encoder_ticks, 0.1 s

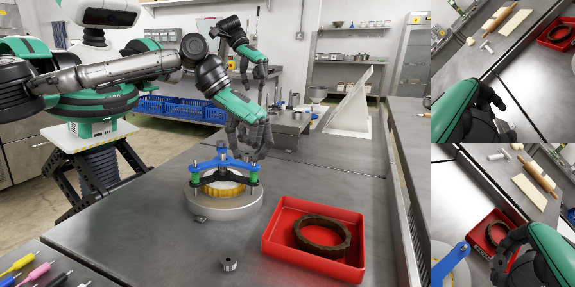R joints 100 29 -77 79 -112 69 -149, 660 -59 159, 0 0 -100, 94 35 0, 23, tips 15 27 125, 23 66 125, 6 64 125, -10 41 61, -21 41 55. L joints 58 66 -16 125 67 -95 35, 489 283 237, 7 -1 -100, -100 6 -7, 20, tips 15 -23 124, 15 -71 126, 6 -44 74, -10 -41 66, -22 -39 59. Torso joints 181. Base. Camera 905 -506 369, -55 76 -35, 81 58 0
3189,2377,1166,2952,771,2835,358,23,15,27,125,23,66,125,6,64,125,-10,41,61,-21,41,55,2712,2798,1871,3466,2811,969,2449,20,15,-23,124,15,-71,126,6,-44,74,-10,-41,66,-22,-39,59,181,0,0,2048

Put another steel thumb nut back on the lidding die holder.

3189,2325,1166,2935,786,2825,325,8,15,34,123,23,63,124,6,61,125,-10,41,61,-21,41,55,2712,2798,1872,3466,2812,969,2449,20,15,-23,124,15,-72,126,6,-44,74,-10,-40,66,-21,-39,59,181,0,0,2048
